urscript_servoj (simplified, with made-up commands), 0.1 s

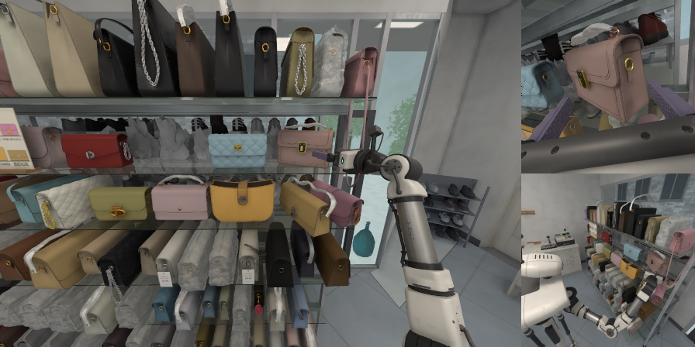R joints 59 79 -29 83 -93 58 -16, 862 -239 1391, 91 41 2, 41 -91 -1, 110. Torso joints 662. Base. Head 0 17. Camera 263 -1 1499, 96 0 -29, 0 -100 0
servoj([1.0306, 1.3734, -0.5107, 1.4417, -1.6212, 1.0128, -0.2755])
rq_move(0)
set_torso([0.662])
set_base([0.000, 0.000, 0.0000])
set_head([-0.0005, 0.2992])

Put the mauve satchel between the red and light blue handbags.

servoj([0.9627, 1.4160, -0.4352, 1.2147, -1.4267, 1.1031, -0.5339])
